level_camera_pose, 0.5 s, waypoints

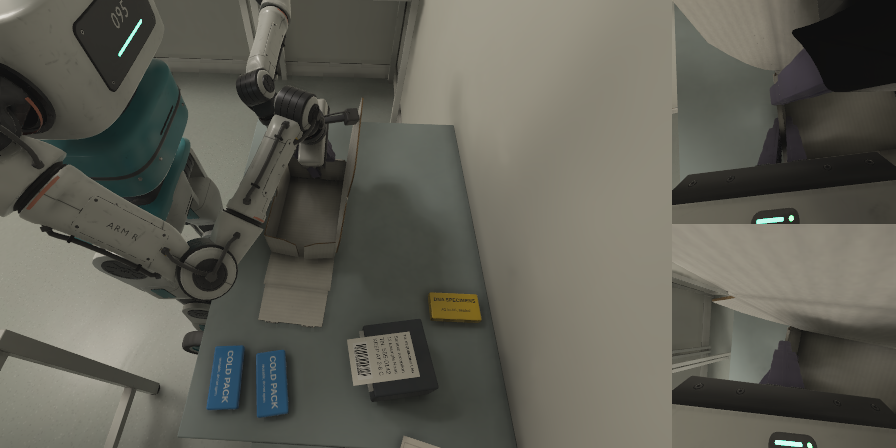R -14 610 587, 20 88 42, -7 44 -89, 0. L -50 669 595, 43 90 -5, -11 0 -99, 8. Base. Camera 703, 0 84 54, 100 0 0
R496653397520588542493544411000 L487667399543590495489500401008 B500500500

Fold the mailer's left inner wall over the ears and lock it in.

R496659395519590540493542409000 L487669399542591495488500401023
